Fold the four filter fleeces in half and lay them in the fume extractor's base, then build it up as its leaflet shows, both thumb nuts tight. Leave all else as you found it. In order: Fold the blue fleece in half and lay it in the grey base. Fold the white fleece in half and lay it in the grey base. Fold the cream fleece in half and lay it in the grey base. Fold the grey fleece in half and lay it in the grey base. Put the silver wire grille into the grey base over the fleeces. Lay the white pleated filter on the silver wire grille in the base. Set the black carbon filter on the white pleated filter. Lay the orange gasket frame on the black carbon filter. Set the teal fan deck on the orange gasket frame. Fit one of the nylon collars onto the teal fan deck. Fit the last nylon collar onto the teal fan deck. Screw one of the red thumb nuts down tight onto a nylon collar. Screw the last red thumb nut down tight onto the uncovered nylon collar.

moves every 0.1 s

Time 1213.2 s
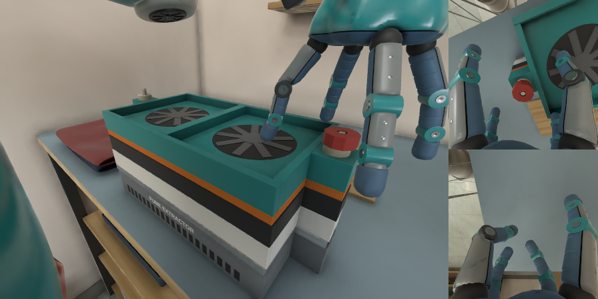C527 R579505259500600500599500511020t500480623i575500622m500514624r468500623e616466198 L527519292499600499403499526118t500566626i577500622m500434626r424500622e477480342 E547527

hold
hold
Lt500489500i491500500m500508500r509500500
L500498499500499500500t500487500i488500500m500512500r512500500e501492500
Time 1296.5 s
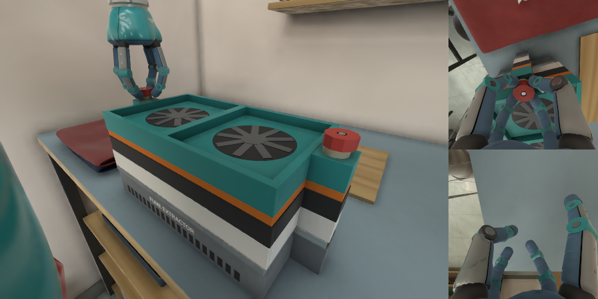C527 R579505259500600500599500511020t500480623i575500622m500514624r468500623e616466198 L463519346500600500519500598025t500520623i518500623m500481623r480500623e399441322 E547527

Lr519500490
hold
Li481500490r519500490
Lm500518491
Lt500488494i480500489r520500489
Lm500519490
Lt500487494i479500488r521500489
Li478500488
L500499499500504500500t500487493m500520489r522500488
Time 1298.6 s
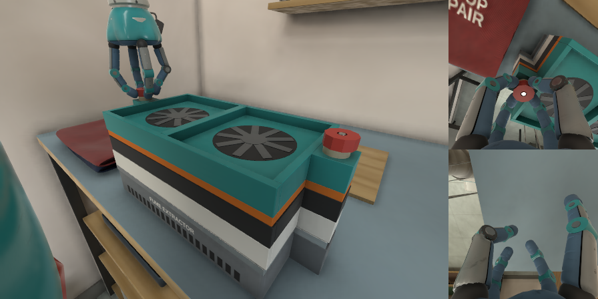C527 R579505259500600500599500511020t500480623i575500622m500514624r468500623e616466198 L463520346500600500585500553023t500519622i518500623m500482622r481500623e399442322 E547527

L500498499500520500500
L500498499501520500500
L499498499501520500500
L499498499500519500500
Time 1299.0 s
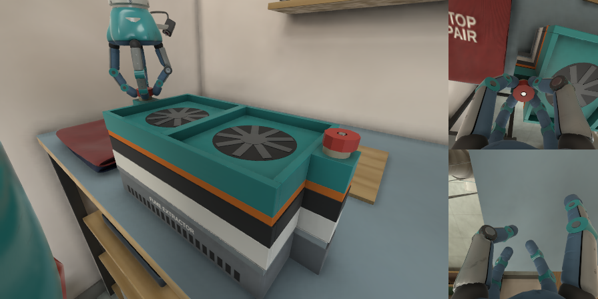C527 R579505259500600500599500511020t500480623i575500622m500514624r468500623e616466198 L463520346500600500596500529023t500519622i518500623m500482622r481500623e399442322 E547527

L499498499500519500500
L499498499500520499500
L499498499500520499500
L499498499500519500500
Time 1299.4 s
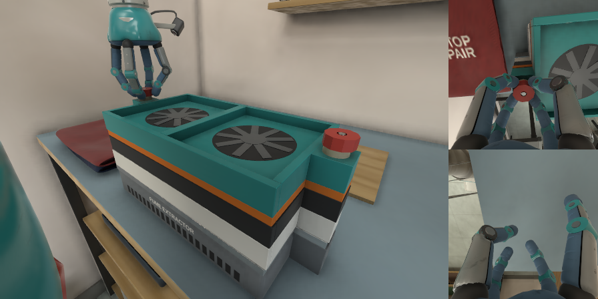C527 R579505259500600500599500511020t500480623i575500622m500514624r468500623e616466198 L463520346500600500600500497023t500519622i518500623m500482622r481500623e399442322 E547527

L499498499500520500500
L499498499500520500500
L499498499500520500500
L499498499500520500500
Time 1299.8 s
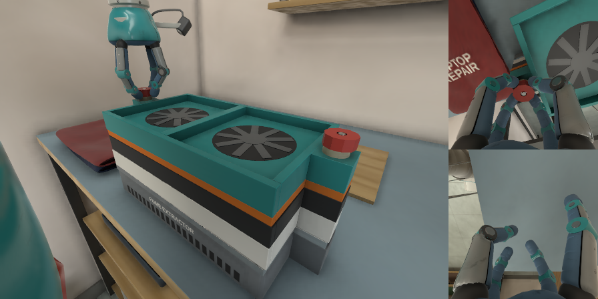C527 R579505259500600500599500511020t500480623i575500622m500514624r468500623e616466198 L463520346500600500595500468023t500519622i518500623m500482622r481500623e398443322 E547527

L499498499500520500500
L499498499500520500500
L499498499500519500500
L499498499500514500500
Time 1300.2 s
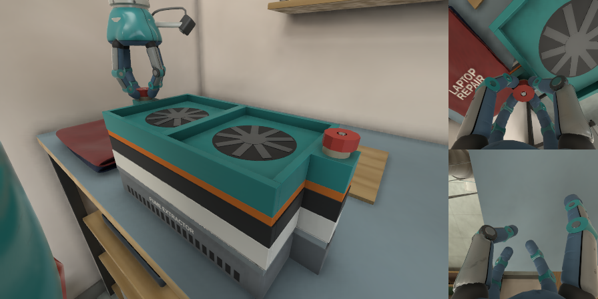C527 R579505259500600500599500511020t500480623i575500622m500514624r468500623e616466198 L463520346500600500582500443023t500519622i518500623m500482622r481500623e398443322 E547527

L499498499500509499500
L499498499500507499500
L499498499500507500500
L499498499500507500500
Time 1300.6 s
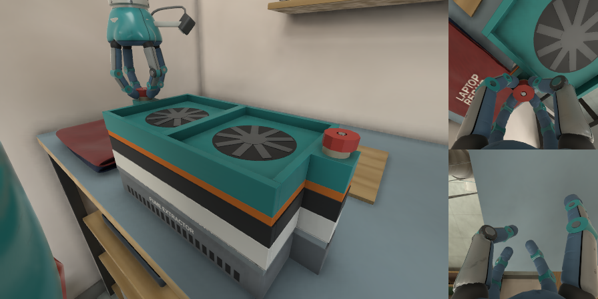C527 R579505259500600500599500511020t500480623i575500622m500514624r468500623e616466198 L463520346500600500575500434023t500519622i518500623m500482622r481500623e398443322 E547527

L499498499500507500500
L499498499500512500500
L499498499500517500500
L499498499500519500500
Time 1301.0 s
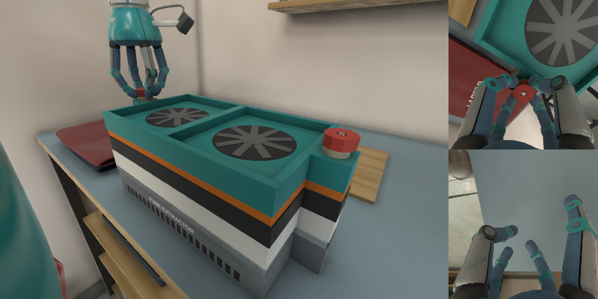C527 R579505259500600500599500511020t500480623i575500622m500514624r468500623e616466198 L463520346500600500561500421023t500519622i518500623m500482622r481500623e398443322 E547527

L499498499501520500500
L499498499501520500500t500484492i475501485r524501486
L499498499500520500500
L499498499500521499500
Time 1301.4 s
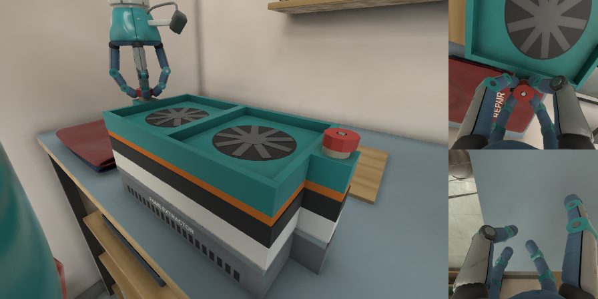C527 R579505259500600500599500511020t500480623i575500622m500514624r468500623e616466198 L463520346500600500535500407023t500518622i518500623m500482622r481500623e398444322 E547527

L499498499500520499500i475501485r524501486
L499498499500515500500i475501485r524501486
L499498499500509500500i475501485r524501486
L499498499500507500500i475501485r524501486
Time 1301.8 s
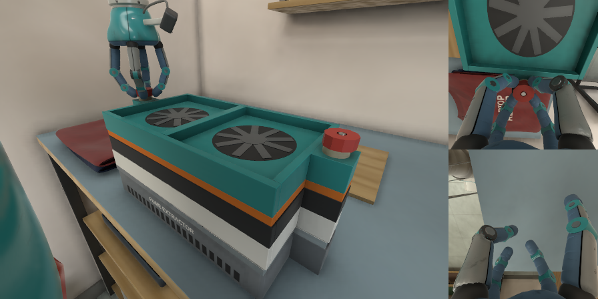C527 R579505259500600500599500511020t500480623i575500622m500514624r468500623e616466198 L463520346500600500517500401023t500518622i518500623m500482622r481500623e398443322 E547527

L499498499500507500500i475501485r524501486
L499498499500507500500i475501485r524501486
L499498499500507500500i475501485r524501486
L499498499500507500500i475501485r524501486
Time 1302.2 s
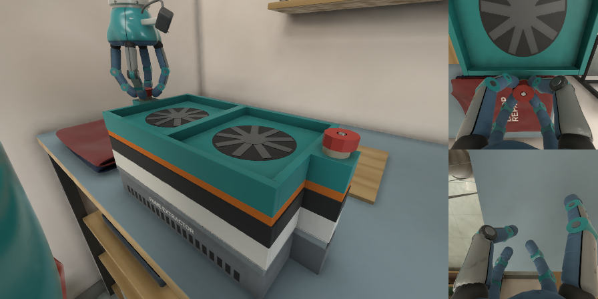C527 R579505259500600500599500511020t500480623i575500622m500514624r468500623e616466198 L463520346500600500508500400023t500518622i518500623m500482622r481500623e398443322 E547527

L499498499500507500500i475501485r524501486
L499498499500507500500i475501485r524501486
L499498499500507500500i475501485r524501486
L499498499500507500500i475501485r524501486
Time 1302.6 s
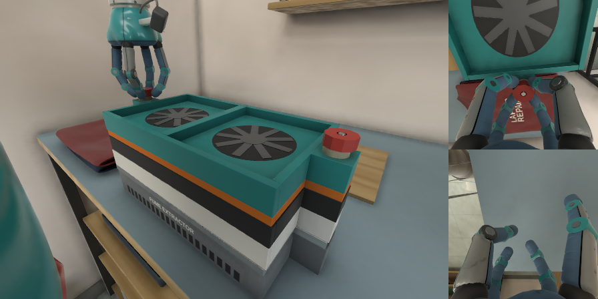C527 R579505259500600500599500511020t500480623i575500622m500514624r468500623e616466198 L463520346500600500497500400023t500518622i518500623m500482622r481500623e398444322 E547527

L499498499500507500500i475501485r524501486
L499498499500507500500i475501485r524501486
L499498499500507500500i475501485r524501486
L499498499500508500500i475501485r524501486
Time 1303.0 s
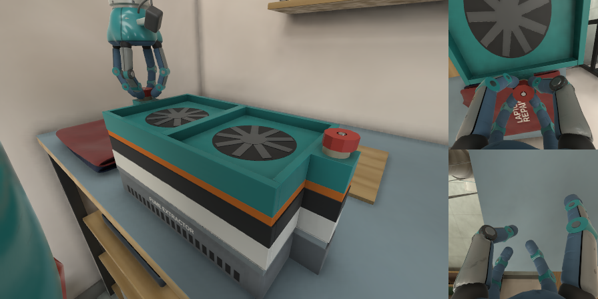C527 R579505259500600500599500511020t500480623i575500622m500514624r468500623e616466198 L463520346500600500488500401023t500518622i518500623m500482622r481500623e398444323 E547527

L499498500500508500500i475501485r524501486
L499498500500507500500i475501485r524501486
L499498499500507499500i475501485r524501486
L499498499500507499500i475501485r524501486
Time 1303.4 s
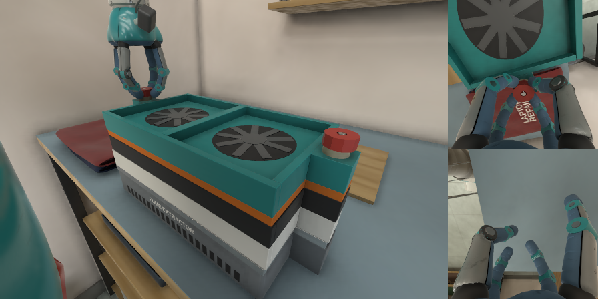C527 R579505259500600500599500511020t500480623i575500622m500514624r468500623e616466198 L463520346500600500478500402022t500518622i518500623m500482622r482500623e398444322 E547527

L499498499500507500500i475501485r524501486
L499499499500500500500i475501484m501522487r524501486
Li475501484m501522487r524501486
Li475501485r524502486
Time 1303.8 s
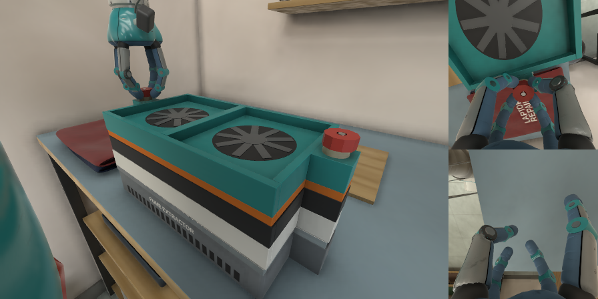C527 R579505259500600500599500511020t500480623i575500622m500514624r468500623e616466198 L463520346500600500477500403023t500518622i518500623m500482622r481500623e398444322 E547527

Li475501485r524502486
Li475501485r524502486
Li475501485r524502486
L499498499500501500500i475501485r524502486
L499498499500503500500i475502485m501522488r524502486
L499499499500505500500i475502484m501522487r524502486
L499499499500506500500i475502484m501522487r524502486
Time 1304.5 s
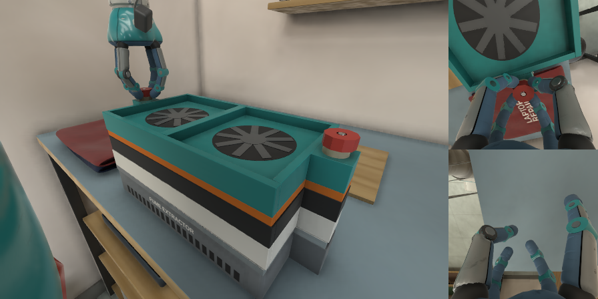C527 R579505259500600500599500511020t500480623i575500622m500514624r468500623e616466198 L463520346500600500473500404022t500518622i517500623m500482622r482500623e398444322 E547527

L499498499500507500500t500485491i475502485m501522487r524502486
L499498499500507499500i475502485m501522487r524502486
L499499499500507499500i475502485m501522487r524502486
L499498499500508500500i475502485m501522488r524502486
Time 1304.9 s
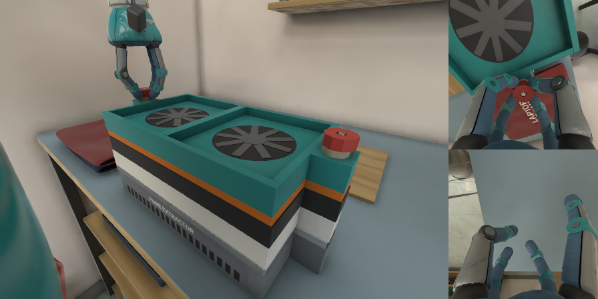C527 R579505259500600500599500511020t500480623i575500622m500514624r468500623e616466198 L463520346501600500465500406022t500518622i517500623m500482622r482500622e398443322 E547527

L499498499500508500500t500485492i475502485m501522488r524502486
L499498499500508500500i475502485m501522488r524502486
L499498499500508500500i475502485m501522488r524502486
L499498499500507500500i475502485m501522487r524502486
